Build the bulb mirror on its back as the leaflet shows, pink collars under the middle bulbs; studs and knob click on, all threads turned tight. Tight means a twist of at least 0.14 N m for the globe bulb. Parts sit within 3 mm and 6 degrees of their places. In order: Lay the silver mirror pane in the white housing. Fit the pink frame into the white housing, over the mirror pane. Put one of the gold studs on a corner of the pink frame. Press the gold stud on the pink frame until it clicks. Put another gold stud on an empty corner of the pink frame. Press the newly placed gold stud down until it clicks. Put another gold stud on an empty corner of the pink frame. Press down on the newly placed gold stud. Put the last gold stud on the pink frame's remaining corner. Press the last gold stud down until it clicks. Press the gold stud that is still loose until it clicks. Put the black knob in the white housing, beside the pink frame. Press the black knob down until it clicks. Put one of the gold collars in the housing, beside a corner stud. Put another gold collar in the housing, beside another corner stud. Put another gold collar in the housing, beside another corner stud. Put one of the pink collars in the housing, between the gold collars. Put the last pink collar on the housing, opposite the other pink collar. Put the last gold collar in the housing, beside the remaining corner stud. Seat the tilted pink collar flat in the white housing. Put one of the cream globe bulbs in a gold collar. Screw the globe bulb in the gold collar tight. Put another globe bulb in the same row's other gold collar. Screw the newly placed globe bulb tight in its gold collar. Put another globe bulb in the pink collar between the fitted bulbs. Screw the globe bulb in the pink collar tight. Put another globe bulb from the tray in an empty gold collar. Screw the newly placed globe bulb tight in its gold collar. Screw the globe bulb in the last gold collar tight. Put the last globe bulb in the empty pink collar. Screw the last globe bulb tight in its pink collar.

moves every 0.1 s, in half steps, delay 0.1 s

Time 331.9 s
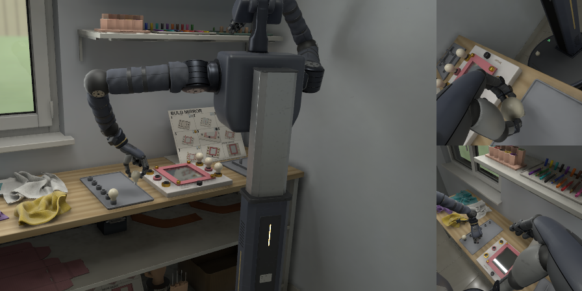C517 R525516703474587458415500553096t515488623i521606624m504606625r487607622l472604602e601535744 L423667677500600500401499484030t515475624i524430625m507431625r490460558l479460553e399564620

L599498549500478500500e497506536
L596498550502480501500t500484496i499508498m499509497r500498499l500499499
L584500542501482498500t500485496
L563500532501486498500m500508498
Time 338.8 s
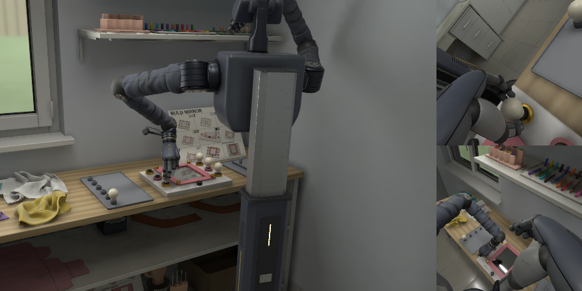C517 R525516703474587458415500553096t515488623i521606624m504606625r487607622l472604602e601535744 L451671692500600500472500596040t516480624i524426625m506425625r491459558l478459552e410576671

L500500500500388500500t499501500l501501505
L499500497501388498500e467490412
L498500499503386499500r500500502l500500503
L500498500502386501500t500495500i500504500m500505500r500500504l500500503
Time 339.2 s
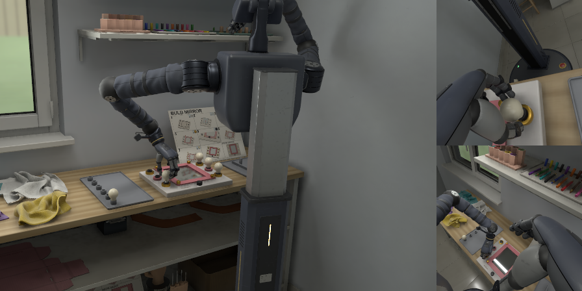C517 R525516703474587458415500553096t515488623i521606624m504606625r487607622l472604602e601535744 L450671692500600500409500542041t515482624i523425625m506425625r490460562l479461557e403575654

L501498498500388500500
L501500498501408498500t500495500i500504500m500505500e490480433
L500500500503444499500i500501500m500502499
L500500500502500501500t501487497i499505499m500507497r500499499l500500498
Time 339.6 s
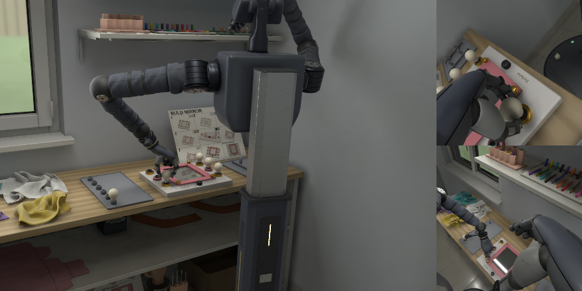C517 R525516703474587458415500553096t515488623i521606624m504606625r487607622l472604602e601535744 L450671692500600499405500470033t515477624i524429625m507429626r490460566l479461560e399571637

L500500500502562501500t502475492i499512497m499513495r500500497l501500497
L502500501500600500500t503471489i499515496m499515494e511520570
L502498501498612499500t502474491i499513497r500500497l501499497e517516590
L502498501500614500500i498513496m500515495r500500497
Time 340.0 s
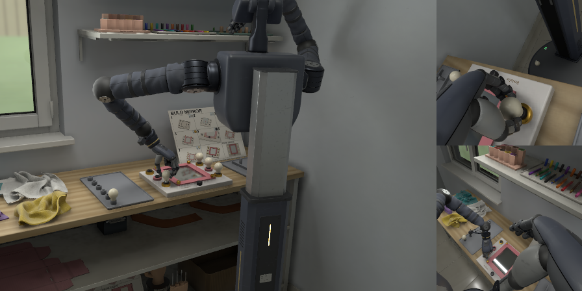C517 R524516703474587458415500553096t515488623i521606624m504606625r487607622l472604602e601535744 L450671692500600500400500508028t516474624i524431625m506430625r490460563l479461557e400573643

L503498499500614500500t501477493i498513497m500514496l501500498e528510592
L503498499499614502500t500480494i499511498m500511497r500500497l500500498
L503498499499614502500t499483495i499508498m500509497l500500498e535502585
L501498498500614500500t499487497i499506499m500507498r500499497l500500498
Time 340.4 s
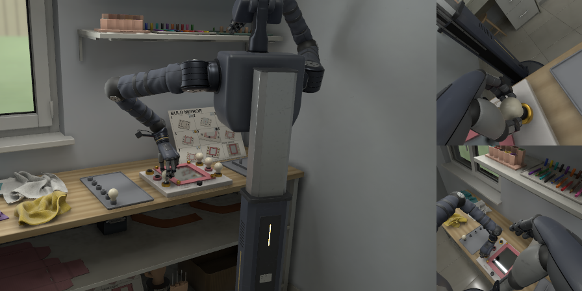C517 R525516703474587458415500553096t515488623i521606624m504606625r487607622l472604602e601535744 L450671692500600500450500586028t516475624i524431625m506431625r490460560l479460554e406576662

L501498498499614502500t498491498i499504499m500505499l500499498e535492569
L501498498499614502500t499492498i500502499m501504499
L501498498499614502500t499493499m501503499r500499499
L501498498500592500500t500496499i500501500m500502499
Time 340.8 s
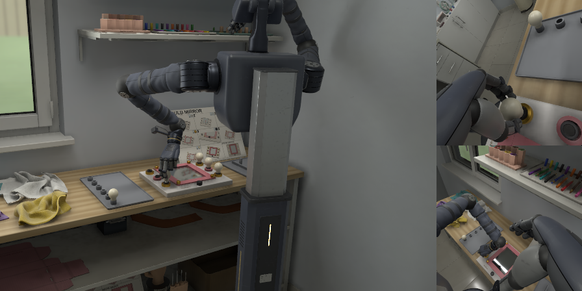C517 R525516703474587458415500553096t515488623i521606624m504606625r487607622l472604602e601535744 L450671692501600500533500594030t515476624i524431625m506431625r490459557l478459552e413575677

L501498498500556500500t500499500i500500501m499500500r500500501l500501501e516490524
L501498498502526501500t500501500i500499500m499499500r500501501
Lt500502500i500498500m500497500
Lt499503500i500496500m500496500
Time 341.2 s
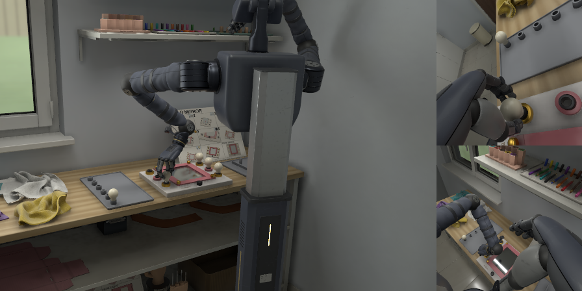C517 R525516703474587458415500553096t515488623i521606624m504606625r487607622l472604602e601535744 L451671692500600500565500576032t516477625i524430626m505430626r490459558l478460553e417573682

Lt499504500i500495500m500496500r500500502l501500501
Li500497500l500500503
Lm501498500r500499504
L500500500500474500500r500500504
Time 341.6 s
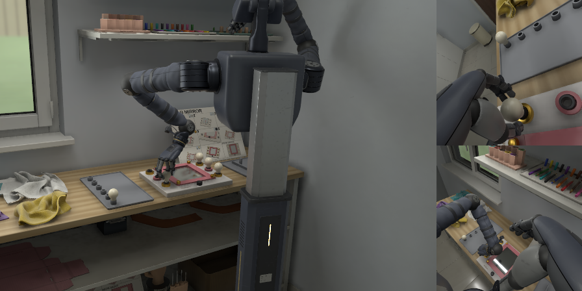C517 R525516703474587458415500553096t515488623i521606624m504606625r487607622l472604602e601535744 L451671692500600500566500575041t515482625i524425625m506425626r490459560l478460555e417573682

L500500500500430500500l500500502
L498502499498398499500
L498500499498388499500r499500502e469508451
L498500499500388500500r500500503l501501503
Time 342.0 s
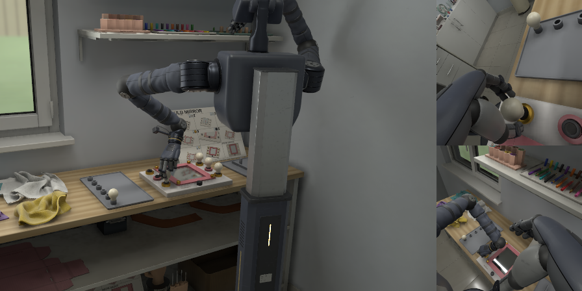C517 R525516703474587458415500553096t515488623i521606624m504606625r487607622l472604602e601535744 L451671692500600500515500599042t515482625i524425625m507424626r491459563l478460557e413575677

L499500502500388500500r500500502l501500502
L500500500501388498500e465500427
L498500499503388499500l500500501
L499500497502388501500
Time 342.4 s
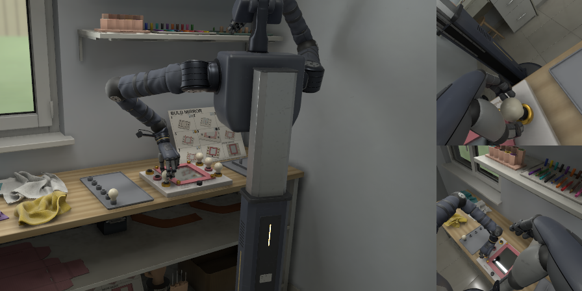C517 R525516703474587458415500553096t515488623i521606624m504606625r487607622l472604602e601535744 L450671692500600500435500576042t515482625i524425625m507424626r490460566l479461559e406576663

L499500497500388500500e473486411
L501498498501388498500t500495500i500505500m500506500
L501498498503388499500
L501500498503410499500t500495500i500505500m500506500e490480433
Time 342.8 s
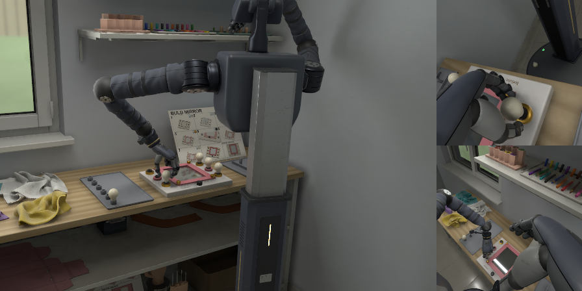C517 R525516703474587458415500553096t515488623i521606624m504606625r487607622l472604602e601535744 L450671692500600499400500500037t515480625i524428625m507427626r490460566l479461560e400573644

L503498499503446499500t500497499i499501500m500502499
L502500501502500501500t501488497i499506498m499507497r500500498l500500498
L500502500500562500500t502478494i498510497m499511496r500500497l501500497
L500500500500602500500t502474492i499513496m500512495e511520570
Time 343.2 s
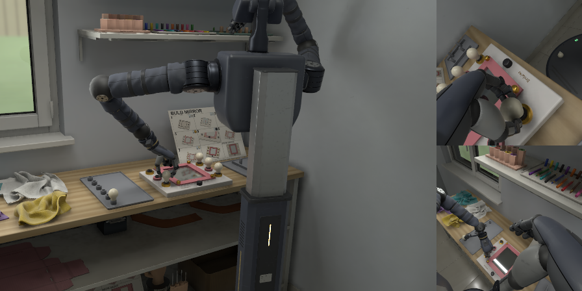C517 R525516703474587458415500553096t515488623i521606624m504606625r487607622l472604602e601535744 L450671692500600500404500471031t515476624i524430625m506429625r490460565l478461559e399571636

L502500501500612500500t502473491i498513496m500513495r500500497l501499497
L502498501500614500500i498515496m500514495r500500497e522514594
L503498499500614500500t501474492i498514497l500500498
L503498499499614502500t501476492i499513497m500513496r500500497l500500498e532504590
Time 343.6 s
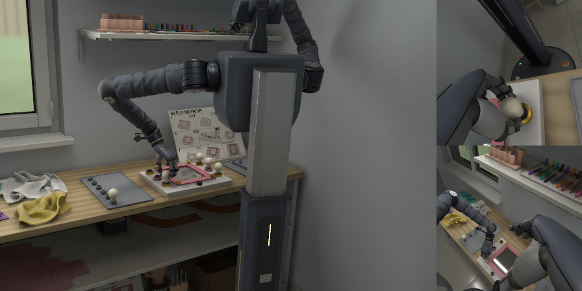C517 R524516703474587458415500553096t515488623i521606624m504606625r487607622l472604602e601535744 L450672692500600501418500558028t516474624i523431625m506431625r490460561l479460555e402575653

L503498499499614502500t500478494i499511498m500511497l500500498
L501498498497614501500t499482495i499508498m500508497r500499497l500499498e537500577
L501498498499614502500t499487497i499506499m500506498l500499498
L501500498500614500500t499491498i499504499m500505499e535492561
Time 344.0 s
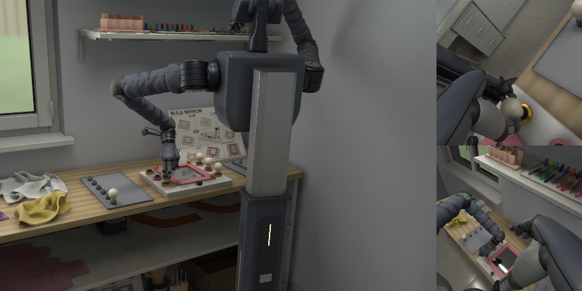C517 R525516703474587458415500553096t515488623i521606624m504606625r487607622l472604602e601535744 L450672692501600500490500600029t515475624i524431625m506431625r491459558l479460553e409576670

L501500498500614500500t499493498i499503499m500503499r499499499l500499499
L501498498499594502500t499496499i500501499m500502499
L501498498499558502500t500499500i501500500m500501500r500500501l500500501
L501498498500502500500t500501500i500499500m500499500r501501501
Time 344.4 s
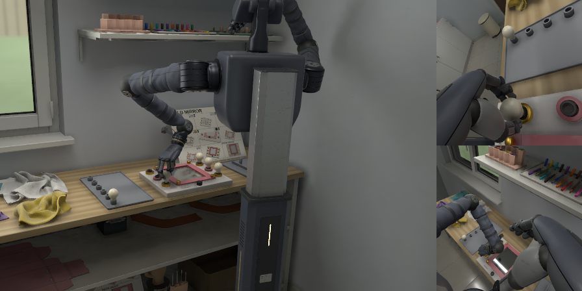C517 R525516703474587458415500553096t515488623i521606624m504606625r487607622l472604602e601535744 L451672692500600500560500580031t515477624i524431625m506430625r490458557l478459552e416574681

L501500498500438500500t500502500i500498500m500497500
L499500497500398500500t500503500i500496500m500496500e475504464
L498500499500388500500t500504500i500495500m500495500r500500502l500501501
L499500502500388500500m500497500r500502503l501502503
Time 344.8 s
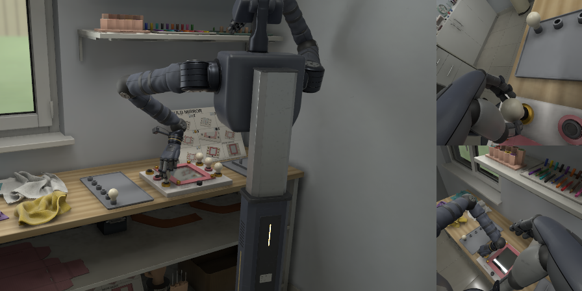C517 R525516703474587458415500553096t515488623i521606624m504606625r487607622l472604602e601535744 L451672692500600500515500599038t515480624i524427625m506427625r491459558l478459553e414575677

L500500500500386500500i499498500r499501505l500501502
L498500499500386500500r499500504l500500502e465498427
L498500499500388500500r499499503l500500502
L501500498503388499500r500499503
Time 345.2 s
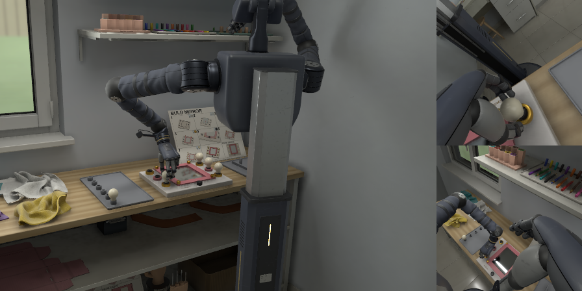C517 R525516703474587458415500553096t515488623i521606624m504606625r487607622l472604602e601535744 L450672692500600499435500576042t515482624i524425625m506424625r490460563l478460555e406576663

L501500498503388499500r500500502l500500502e470484407
L498498499500386500500t500495500i500504500m500505500r500500502l501500503
L498498499500386500500
L501500498503408499500t500495500i500504500m500505500
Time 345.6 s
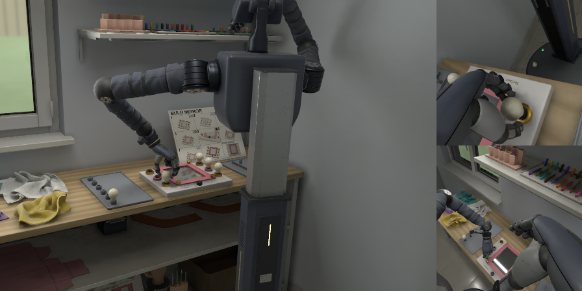C517 R525516703474587458415500553096t515488623i521606624m504606625r487607622l472604602e601535744 L450672692500600499400500500038t515480624i523427625m506427625r490460566l479461559e400574644

L501498498503444499500t500496500i500504500m500501500
L501500498503500499500t500493499i500503500m500504499r500500499l500500499e499494502
L502502501500562500500t502481495i499509498m500510496r500500497l500500498
L501500503500600500500t503470489i498515496m500516493l500500497
